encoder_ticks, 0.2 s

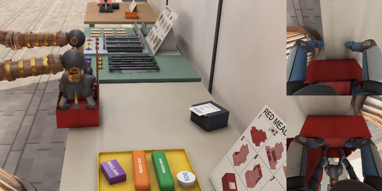R joints -12 -2 11 100 38 -95 -130, 516 -59 103, 0 61 -79, -71 55 43, 95, tips 0 -55 177, 52 9 178, 0 60 179, -60 0 179. L joints -17 -2 5 96 -3 -94 -125, 518 163 24, 2 5 -100, 73 68 5, 99, tips 0 60 179, 60 0 179, 0 -59 179, -70 0 180. Torso joints 563. Base. Camera 583 -1380 705, 14 90 -41, 99 -14 3
1906,2021,2172,3184,2486,968,574,95,0,-55,177,52,9,178,0,60,179,-60,0,179,1854,2029,2102,3144,2015,976,629,99,0,60,179,60,0,179,0,-59,179,-70,0,180,563,0,0,2048

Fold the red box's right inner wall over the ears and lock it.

1914,2018,2180,3173,2513,968,557,107,0,-65,180,69,-5,180,0,62,179,-62,0,179,1846,2035,2095,3117,1983,976,643,110,0,60,179,60,1,179,6,-70,181,-73,4,181,561,0,0,2048
